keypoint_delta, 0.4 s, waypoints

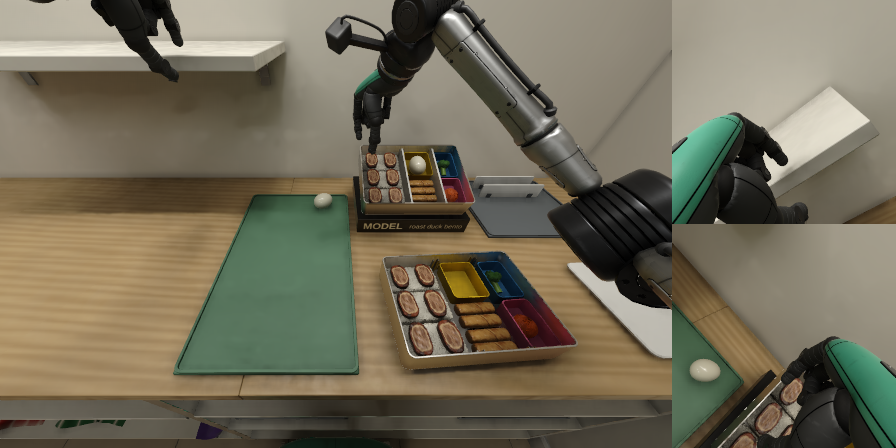R 61 186 461, 0 100 -1, -28 1 96, 36, tips 15 12 125, 16 82 126, 6 44 74, -10 41 66, -21 39 60. L -220 35 380, -2 81 59, 1 59 -81, 26, tips 15 -19 125, 15 -75 125, 7 -43 74, -10 -41 66, -21 -39 60. Base. Head 0 34. Camera 400, 0 67 74, 100 0 0

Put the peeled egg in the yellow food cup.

R411550539507501511489499493t500500500i500501500m500500500l501500500 L499500500501503496501498503t500500500i500500500m500500500r500500499l500500500 B500500500 E504496
